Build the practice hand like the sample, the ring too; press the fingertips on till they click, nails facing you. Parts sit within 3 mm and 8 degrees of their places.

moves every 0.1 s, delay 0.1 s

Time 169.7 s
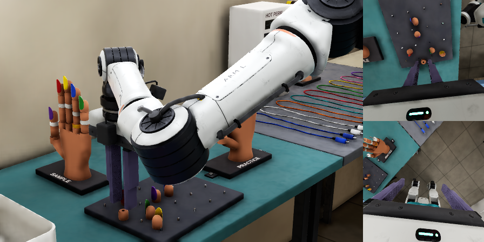C519 R613554535500600500600500490128e685499518 L474628495500600500573500432030e498569424

L500513500
L500507500
hold
hold
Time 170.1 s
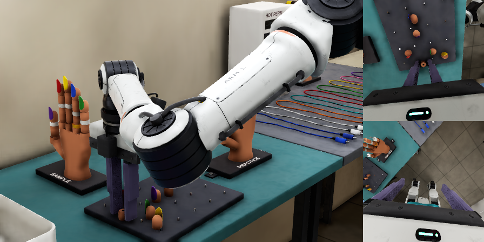C519 R613554535500600500600500490128e685499518 L475633495500600500573500432030e498570424

L500499500500500500470
hold
L500500500
hold
hold
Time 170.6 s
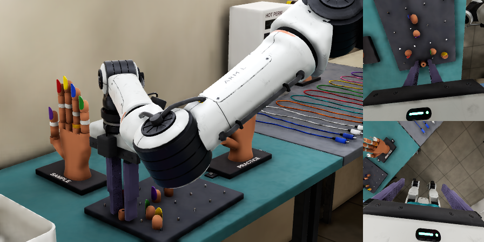C519 R613554535500600500600500490128e685499518 L475632495500600500573500432024e498570424

hold
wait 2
L500493500
L500484500
L500472500
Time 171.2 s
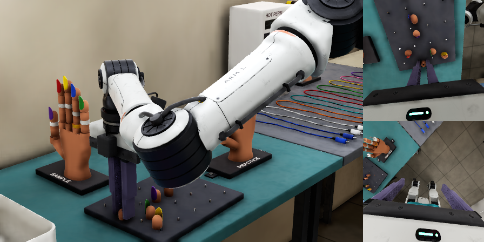C519 R613554535500600500600500490128e685499518 L474631495500600500573500432017e498570423

L502461502
L507456508
L513457517
L521465527
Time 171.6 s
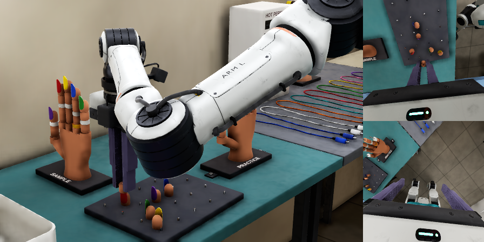C519 R613554535500600500600500490128e685499518 L476616496500600500573500432017e495567425

L527474534
L531480537
L532483539
L532484539
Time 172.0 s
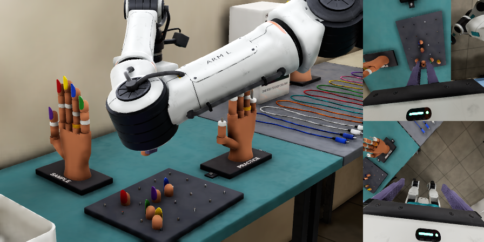C519 R613554535500600500600500490128e685499518 L487603509499600499573500432017e487561439

L531484539
L531483540
L532483540
L532484540
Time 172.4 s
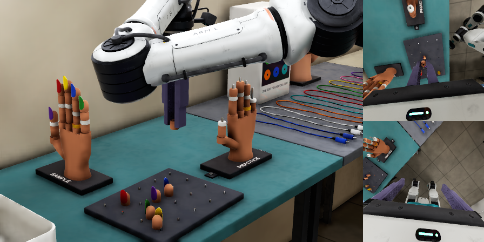C519 R613554535500600500600500490128e685499518 L501596526499600499573500432017e480549457

L532484540
L532483540
L532483540
L532484540e518461542
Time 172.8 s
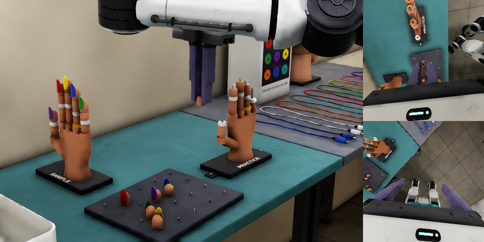C519 R613554535500600500600500490128e685499518 L515589543499600499573500432017e481527477

L532484540
L532484540
L532485541
L533489541
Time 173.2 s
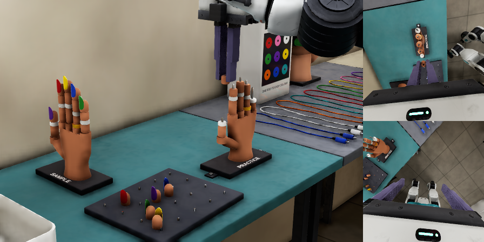C519 R613554535500600500600500490128e685499518 L529582559499600499573500432017e491510495

L532494539
L526501533e531489528
L519508525
L510517514
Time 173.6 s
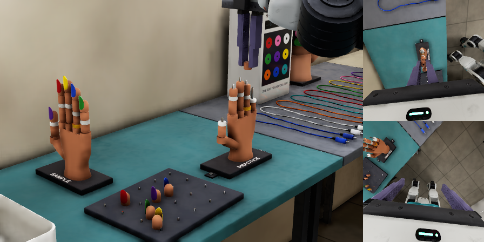C519 R613554535500600500599500490128e685499518 L543579575500600499573500432017e506503511

L503523505
L499523501
L500519500
L500514499
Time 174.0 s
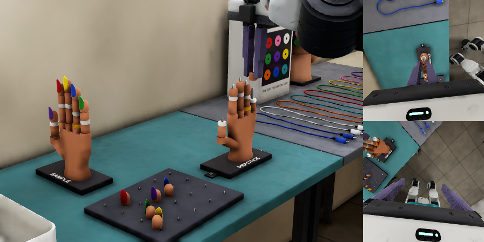C519 R613554535500600500600500490128e685499518 L545587579500600500573500432017e510505515

L500509500
hold
L500501500
hold
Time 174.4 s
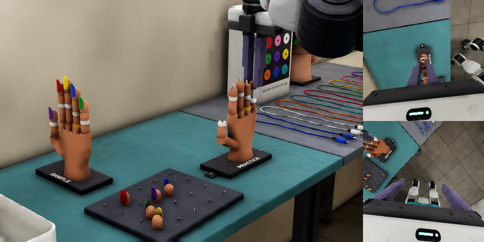C519 R613554535500600500600500490128e685499518 L545592579500600500573500432017e510506516

hold
L500506500
L500512500
L500514500
L500512500500500500513
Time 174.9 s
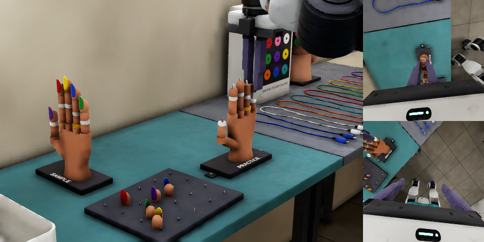C519 R613554535500600500600500490128e685499518 L545594579500600500573500432017e510507516

L500508500
hold
hold
hold
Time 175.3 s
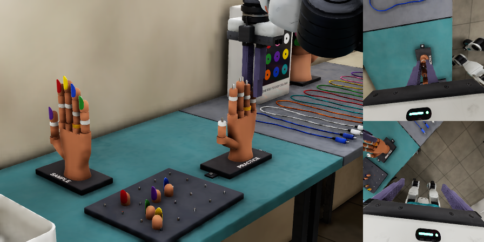C519 R613554535500600500600500490128e685499518 L545598579500600500573500432017e510508517

hold
hold
hold
L500492500
L500484500
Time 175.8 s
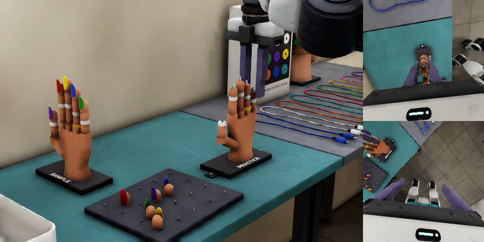C519 R613554535500600500600500490128e685499518 L545598579500600500573500432030e510508517

L499472499e497493494
L498465498
L494469491
L488480482500499500500
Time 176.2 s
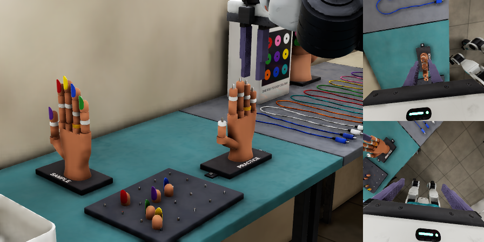C519 R613554535500600500600500490128e685499518 L545585578500600500573500432030e509505514

L480491471500492500500
L474499462500483500500
L474504460499473500500e469510464
L475507462499467500500e472516466
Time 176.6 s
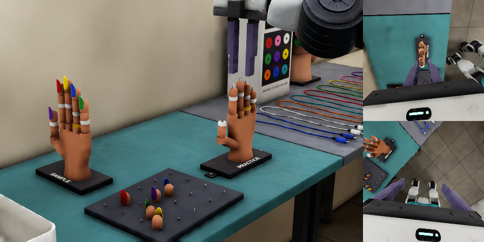C519 R613554535500600500600500490128e685499518 L535582565500600501584500446030e499504502

L477510466499465500500e476518468
L480513470499464500500e480520471
L482513472499464500500e483522473
L483513474499465500500e485527475
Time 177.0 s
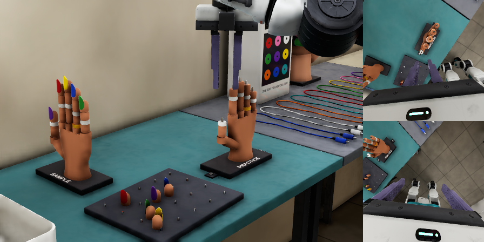C519 R613554535500600500600500490128e685499518 L526587551500600500600500496030e487512488

L483513475499465501500
L483513476499464501500
L484512476500464500500
L484512477500464500500
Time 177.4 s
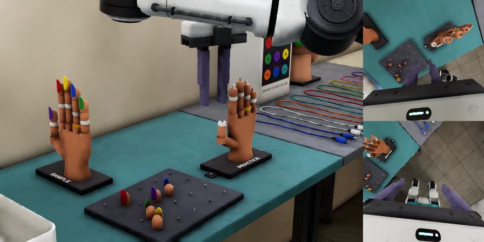C519 R613554535500600500600500490128e685499518 L518592540500600500588500548030e481525476

L484512477499464501500
L485511477499465501500
L485511477499465500500e505538476
L485512476499464500500e506529474
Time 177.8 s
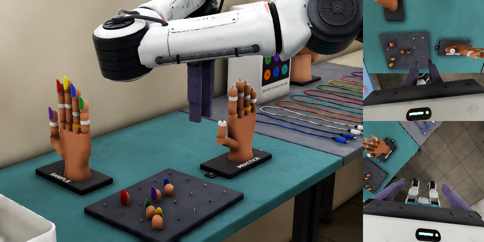C519 R613554535500600500600500490128e685499518 L512597530500600501551499586030e480546465

L484513476499464500500e505517472
L484512476499465501500e504508469
L483512476499465501500e506508470
L483512475500465500500e510513469
